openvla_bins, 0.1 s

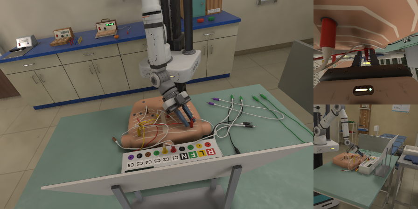R 135 72 710, 53 83 -16, 81 -45 39, 24. Base. Camera 1374, -14 -78 -62

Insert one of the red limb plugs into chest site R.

127 126 129 128 128 128 56 128 128 128
